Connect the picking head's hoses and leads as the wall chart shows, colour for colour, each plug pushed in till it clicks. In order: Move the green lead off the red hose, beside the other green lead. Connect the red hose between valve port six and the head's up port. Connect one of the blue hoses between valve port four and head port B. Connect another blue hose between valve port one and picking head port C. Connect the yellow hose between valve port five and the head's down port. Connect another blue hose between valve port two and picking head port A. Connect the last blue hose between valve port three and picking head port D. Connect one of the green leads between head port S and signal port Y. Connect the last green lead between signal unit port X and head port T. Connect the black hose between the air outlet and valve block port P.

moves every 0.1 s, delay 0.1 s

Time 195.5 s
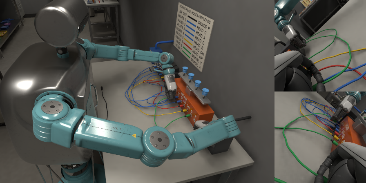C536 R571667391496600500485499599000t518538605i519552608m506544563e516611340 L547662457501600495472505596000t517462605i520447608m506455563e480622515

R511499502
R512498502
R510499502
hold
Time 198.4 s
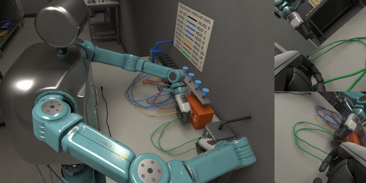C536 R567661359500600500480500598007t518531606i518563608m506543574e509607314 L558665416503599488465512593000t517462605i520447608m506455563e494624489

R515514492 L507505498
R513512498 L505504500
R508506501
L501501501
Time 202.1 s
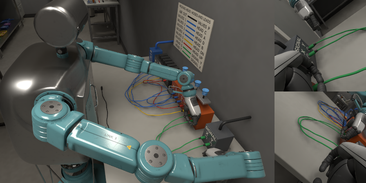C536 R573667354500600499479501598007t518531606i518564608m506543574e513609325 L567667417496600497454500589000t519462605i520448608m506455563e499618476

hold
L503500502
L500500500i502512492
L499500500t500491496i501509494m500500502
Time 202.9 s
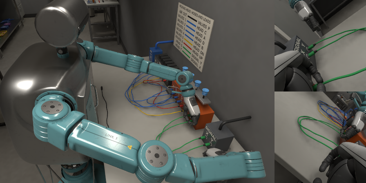C536 R574667354500600499479501598007t518531606i518564608m506543574e514609325 L566667416496600498454500589000t517462606i519445608m506456569e499619478

R496487497500508500500 L485496497i499497500
R494487495500513500500 L487492497t501504500i500497499m500500502e498497512
R492489496500517500500 L491491498t500502500i500498500
R491492496501519500500 L494490498
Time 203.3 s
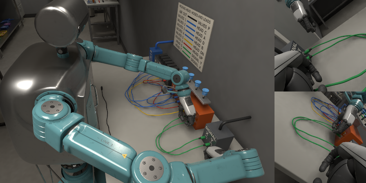C536 R572663353500600499493501600007t518531606i518564608m506543574e510608316 L560665415496600498454500589003t518466606i518440608m506457573e498620483

R490494495501519500500 L495490499
R490496495500519500500 L497490500
R491497495500519500500e480492474 L497491501500499500500
R491498495501519500500e481492477 L496493504500497500500
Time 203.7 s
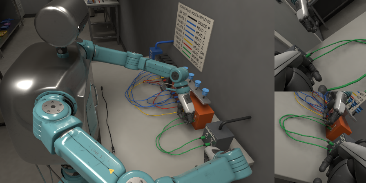C536 R568660351500600499521501598007t518531606i518564608m506543574e502607302 L559661415496600497453500588004t518467606i518439608m506457574e498618485

R491497495501519500500 L494494506500495500500
R490498495500519500500 L493495508500493500500
R491499495500519500500 L493496509501492500500t500501500
R491499495500519500500 L492497510501491500500
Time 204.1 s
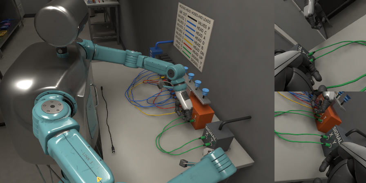C536 R564659349500600499547501588007t518531606i518564608m506543574e494604293 L556658417497600497446500584004t518467606i518439608m506457574e496618489

R491499495500519500500 L491497512500490500500
R490499495500519500500 L490498515500489500500
R490499495501519500500 L489498517501487500500t500501500i500499500
R490499495501519500500 L487499518501484500500
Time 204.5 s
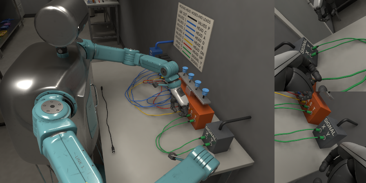C536 R560659347500600499569501572007t518531606i518564608m506543574e488602288 L552657423497600498434500575005t518467606i518439608m506457574e494618497

R490500495500518500500 L486500520501482500500
R490500495500516500500 L485500523501482500500
R491500496500515500500 L485500523501482499500
R491500496500514500500 L485501523500481499500
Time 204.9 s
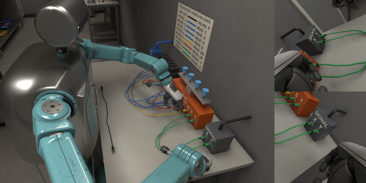C536 R556659345500600499585500553007t518531606i518564608m506543574e483601284 L546657432499600498417500556006t518468606i518438608m506457574e488619505

R492500495500513500500 L485502523500481500500t500501500i500499500
R491500495500512500500 L485502524501481500500e488500516
R491501495500512500500 L484502525502481500500
R489501494500512500500 L483502526501481500500
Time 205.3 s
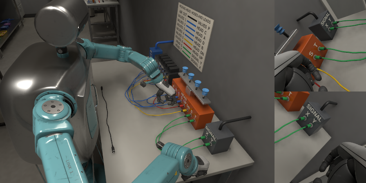C536 R552659343500600499593500536007t518531606i518564608m506543574e479601282 L540658441500600499405501531007t518469606i518437608m506457574e482621513

R488501494500512500500 L481503528501481500500t500501500
R486501493500511500500 L480504530501482500500
R485502492500511501500 L479504532501483500500
R484503492500508501500 L481504530501487501500
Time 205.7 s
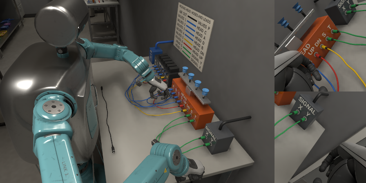C536 R547659340500600500598500520007t518531606i518564608m506543574e476601280 L532659453501600500400501505008t518469606i518437608m506457574e476622519

R485502492500505500500 L483505526501492501500
R491502495 L490503516
R496501498
L500500500500500500500
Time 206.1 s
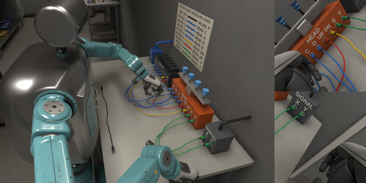C536 R542660337500600500599500513007t518531606i518564608m506543574e471600278 L526660462500600500400501494008t518470606i518437608m506457574e468622526

hold
L500500500
B497501501
B490506502
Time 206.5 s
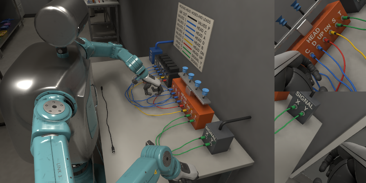C536 R542660337500600500599500513007t518531606i518564608m506543574e471600278 L526660462500600500400500494008t518470606i518437608m506457574e467622526

B481512505
B471518507
B463523510
B456527512
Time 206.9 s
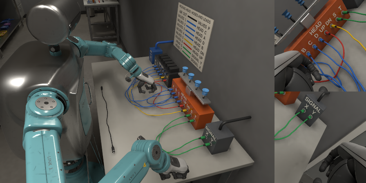C536 R533660344500600500599500515007t518531606i518564608m506543574e465600283 L515660469500600501400500493008t518470606i518437608m506457574e458622530

B450530513
B446533513
B445534514
B445533515
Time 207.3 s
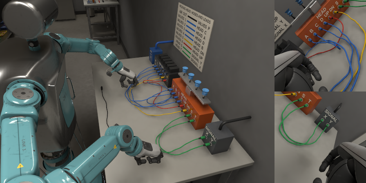C536 R511660359500600500598500519007t518531606i518564608m506543574e446600295 L488660483500600500401501489008t518470606i518437608m506457574e430622542

B447532514
B451530513
B456527511
B463522509
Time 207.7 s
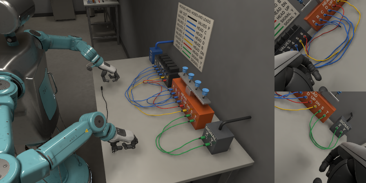C536 R486660375500600500597500524007t518531606i518564608m506543574e422600309 L457660498501600500401501484008t518470606i518437608m506457574e393622555

B472517507
B482512505
B491506503
hold
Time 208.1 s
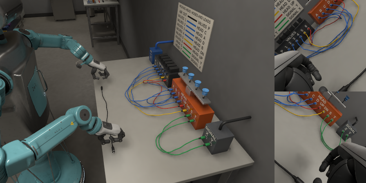C536 R477660381500600500597500525007t518531606i518564608m506543574e414600313 L446660503501600500402501482008t518470606i518437608m506457574e382622559

hold
hold
hold
hold
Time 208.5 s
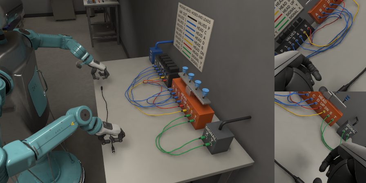C536 R478660381500600500597500525007t518531606i518564608m506543574e414600314 L447660503500600501402500482008t518470606i518437608m506457574e381622559

hold
R499508504 L501508495
R498516509 L501516490t500499500
R497524512i500499500 L501524486
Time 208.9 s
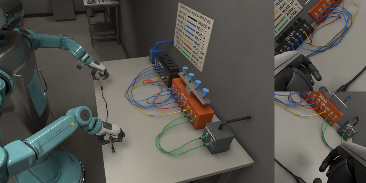C536 R477662382500600500597500525007t518531606i518564608m506543574e414600314 L447662502500600501402501482008t518470606i518437608m506457574e381622559

R497527512 L501527485
R497526510 L500526488
R498523507501501500500 L500522492499500500500
R499518504 L500518496
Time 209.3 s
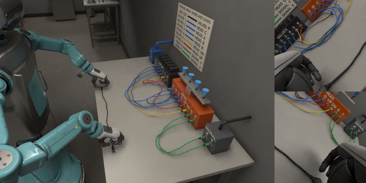C536 R476673386500600500597500525007t518531606i518563608m506543574e418605317 L447673497500600500402500482007t518469606i518437608m506457574e383629554

R499513502500500500500 L500513497
R500506501 L500507499
R500502500
Li499500500
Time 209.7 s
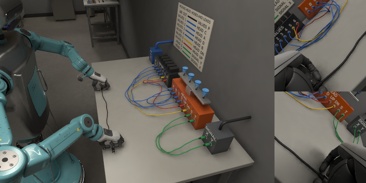C536 R476677387500600500597500525007t518531606i518563608m506543574e419607318 L447677496500600500402500482007t518469606i518437608m506457574e382631553

Rt500503500i500497500 Lt500498500i500503500
Rt500505500i500495500 Lt499495500i500505500
hold
Ri501495500 Lt500497500i501505500
Rt500502500i501495500 Lt500498500i500505500
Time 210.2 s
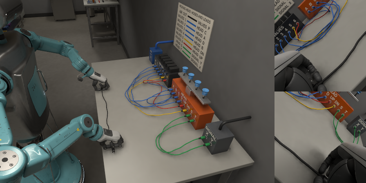C536 R476677387500600500597500525001t518535606i518558608m506543574e419607318 L447677496500600500402500482001t517465606i518441608m506457574e382631553

Li500505500
Rt500502500i500495500 Lt500501500i499500500
Rt500500499i500498499 Lt501498498i501503498m500500499
Rt501506496i501493496m500500497 Lt501493495i501507495m500500497
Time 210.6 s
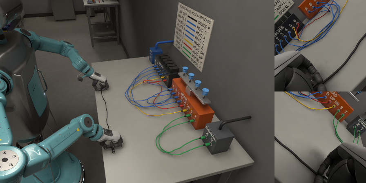C536 R476677387500600500597500525000t518536607i519554608m506543574e419607318 L447677496500600500402500482000t517464607i519445608m506457574e382631553

R500501500t501512493i502488493 Lt501489493i502511493
Rt501513493i502488493m500500497 Lt501489494i502511494m500500497
R500499500m500500497 L500499500m500500497
Rm500500497 L500498500m500500497
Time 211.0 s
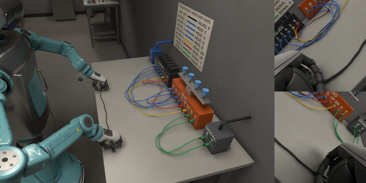C536 R476677387500600500597500525000t518537606i520552607m506543571e419608318 L447677496500600500402500482000t517462604i521447606m506457570e382631553

R500498500i501489493m500500497 L501498500t502489495i501510494m500500497
R500497501t501512493m500500497 L501497500i501511494m500500497
R500492501 L500493499
R500486502500499500500m500500497 L500486497500501500500m500500497
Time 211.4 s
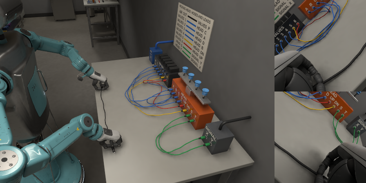C536 R476676387500600500597500525000t518538606i520552607m506544567e419607318 L447676496500600500402500482000t517462605i519447607m506457567e382631553

R499479506500496500500 L501479493500504500500e510490500
R497475510500494500500 L502475489501506500500e513488500
R497474513500493500500m500501498 L502474487501508500500t502488494i502512493m500499498
R497477513500493500500 L502477487500508500500
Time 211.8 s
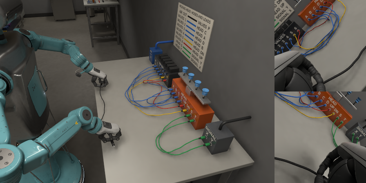C536 R475667390500600500595500530000t518538606i520552607m506544565e419605318 L448667492501600500401501488000t517462605i519447608m506457564e386628553

R498486509500495500500 L501486492500505500500
R499495504 L501495497
hold
hold
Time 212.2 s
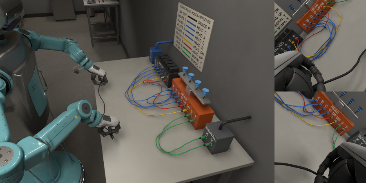C536 R474662393500600500593500536000t518538606i520552607m506545563e420604318 L448662490500600501400500494000t517462605i520448608m506456563e389626552

L500500500
hold
hold
R501500500 L501500500
hold
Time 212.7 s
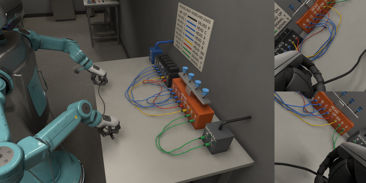C536 R474662393500600500593500536000t518538606i520552607m506545563e420604318 L448662490500600500400500494000t517462605i520448608m506456563e389626552

hold
hold
B501500500
B504504501
B510510502
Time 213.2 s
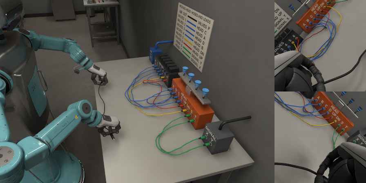C536 R475662393500600500593500536000t518538605i520552607m506545563e421604318 L448662490500600500400500494000t517462605i520448608m506456563e389626552

B517518503
L501501501 B525526504
B531532505
B536537506
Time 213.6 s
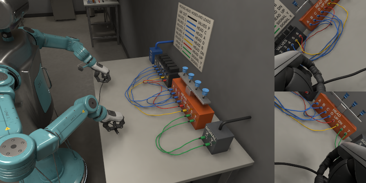C536 R480662403500600500593500537000t517538605i520552607m506545563e427604328 L453662499501600501400501493000t517462605i520448608m506456563e393626561

B540541506
B543545507
B545548508
B546549508
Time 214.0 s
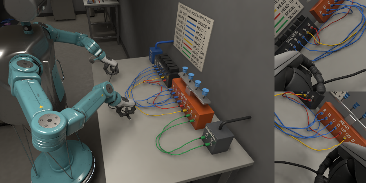C536 R493662427500600500592500538000t517538605i520552607m506545563e441604351 L464662522500600501400500492000t517462605i520448608m506456563e403626584

R500500500 B546548507
L500500500 B544546507
B542544507
B539540507
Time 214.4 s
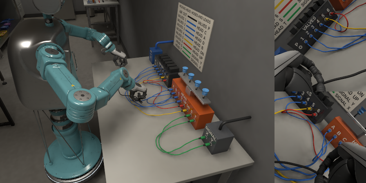C536 R507662456500600500591500540000t517538605i520552607m506545563e457604378 L476662551500600500401500489000t517462605i520448608m506456563e414626610

B534535506
B528530505
B522524504
Lt503487494i502512492m500499500 B516516503
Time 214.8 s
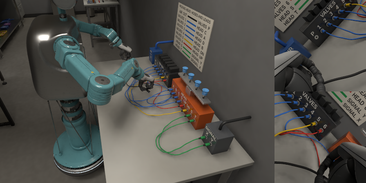C536 R518662478500600500591500542000t517538605i520552607m506545563e469604400 L485663573500600500401500487000t517462605i520448608m506456563e421626631

B509509501
R500500498501500500500
hold
hold
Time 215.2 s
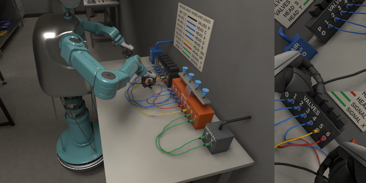C536 R521662485500600500591500543000t517538605i520552607m506545563e472604406 L488663579500600500401500487000t516462606i519448609m506455563e424626637

hold
hold
hold
hold
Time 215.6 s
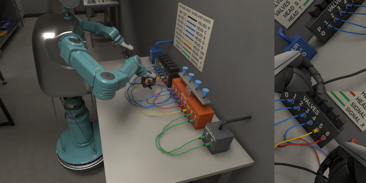C536 R521662484500600501591500542000t517538605i520552607m506545563e472604406 L488662579500600500401500487000t516462606i519447609m506455563e424626637

R501499506500493500500 L504499501500507499500
R501499513501485500500 L508499503499514499500
R502499516501482499500 L510499504499518499500
R502499515501482499500 L510500504499518499500
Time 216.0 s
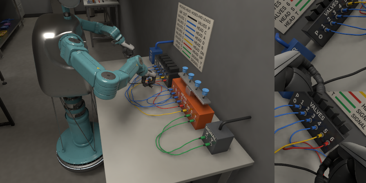C536 R521662488500600501584499554000t517538605i520552607m506545563e473604406 L490662580501600500400501500000t516462606i519447609m506455563e422624638

R502499515501482500500 L511499504499518499500
R502499515501482500500 L511499504498518499500
R502498515501482499500 L511499504498518499500
R502498516501482499500 L511499504499518498500
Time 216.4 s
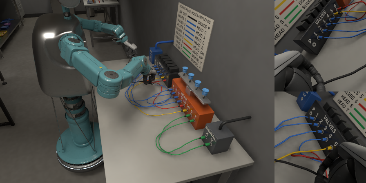C536 R522662494500600502567498574000t517538605i520552607m506545563e476604409 L494662581502600498404503526000t516462606i519447609m506455563e420621641

R502499516501482500500 L511499504499518498500
R503500516501482500500 L511500504499518499500
R503499515501482499500 L512500504498518499500
R503499515501482499500 L512501504498518499500
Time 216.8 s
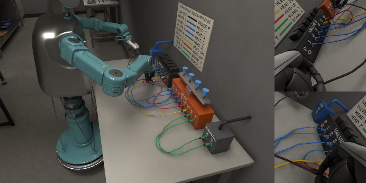C536 R523661501500600504545497589000t517538605i520552607m506545563e480605413 L499662583503600496414505550000t516462606i519447609m506455563e420619642

R504499516500482500500 L513501504499518498500
R505500516500482500500e514501518 L513501504499518498500
R505500516501482499500 L514501504499518499500
R505500516501482499500 L514501505499518499500
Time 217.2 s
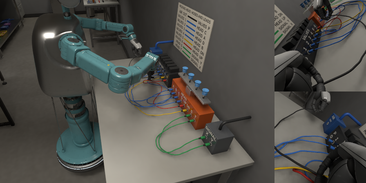C536 R524661508499600504521496598000t517538605i520552607m506545563e485606420 L504662584504600493430508571000t516462606i519447609m506455563e424618641

R505501516501482500500 L515502505499518498500
R507501517501482500500 L516504505499518498500
R510501517500482499500 L518506506500517498500
R512501516500484499500 L520507506500516499500
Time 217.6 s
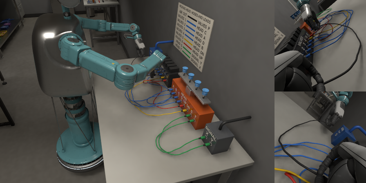C536 R527661515499600506495494600000t517538605i520552607m506545563e490609429 L511663586503599490450510586000t516462606i519447609m506455563e431619635

R512502512501488499500 L518509504500512499500
R511503508501493499500 L514508503500507499500
R507502504 L507505502
L503502501500501500500
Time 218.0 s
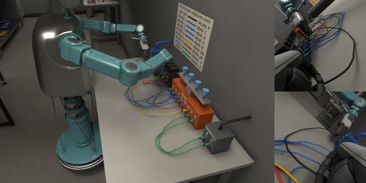C536 R532662520499600506479493598000t517538605i520552607m506545563e494611439 L518667588503599489464511592000t516462606i519447609m506455563e440619627

R500500500499500500500
hold
R500500500
L500500501500499500500
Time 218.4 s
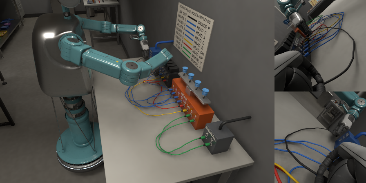C536 R532662520499600506479494598000t517538605i520552607m506545563e495611440 L518667588503599489464511593000t516462606i519447609m506455563e441619625

L501501501500497502500
L502502501500495503500
L503502500499495503500
L503501500499496502500
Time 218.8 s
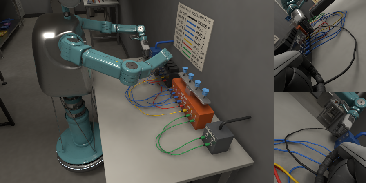C536 R532662520499600505479494598000t517538605i520552607m506545563e495611440 L518667589501599489459511591000t516462606i519447609m506455563e441619625

L504500501
L505500501
L504500501
L504500501
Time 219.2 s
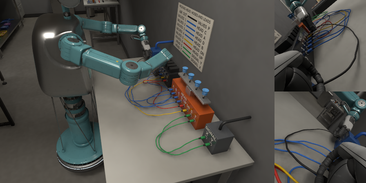C536 R532662520499600505479494598000t517538605i520552607m506545563e495611440 L520668589499599488457511590000t516462606i519447609m506455563e442619624

L504499501
L504499501
hold
hold
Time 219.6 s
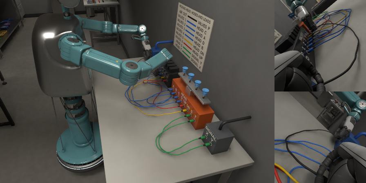C536 R532662520499600505479494598000t517538605i520552607m506545563e495611440 L521667589499599488457511590000t516462606i519447609m506455563e444619623

hold
L504499502
L507498502
L508498503
L509498504
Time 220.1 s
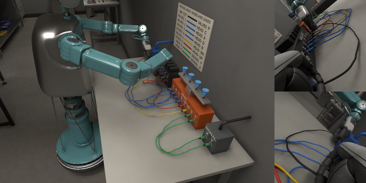C536 R532662520499600505479494598000t517538605i520552607m506545563e495611440 L522667589499599488457511590000t517462606i519447609m506455563e445618621

L510499504
L509499503
L508499504
hold
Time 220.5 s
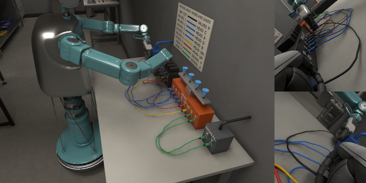C536 R531662520499600506479494598000t517538605i520552607m506545563e495611440 L523667589499599488458511590000t518462606i519447609m506455563e447617619

hold
L503499503
L500500501i503513491e496498508
L499500501t500490495i502509493m500500502
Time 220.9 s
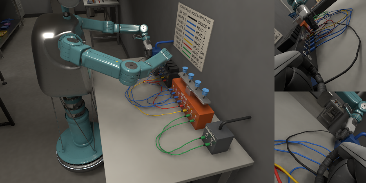C536 R531662520499600506479494598000t517538605i520552607m506545563e495611440 L523667589499599488458511590000t518462606i519447609m506455563e447617619

L498500500t500496498i501502497m500501506
L495500499t500501500i499496499m500503509
R500500501 L490500498i499497499m500502508
R497499507 L489500498t501503500i499496499m500500506
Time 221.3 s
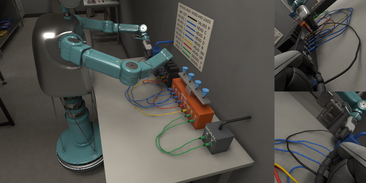C536 R532662520499600505479494598000t517538605i520552607m506545563e495611440 L523667589500599488457511590000t517462606i519446608m506456568e445617622

R494499514500501500500 L492500498i499496500m500500502
R491499523e505496511 L493498498t500503500m500499502
R489499531499502500500 L491495498t500503500i500498500
R486498540499502500500 L490489498i500498500
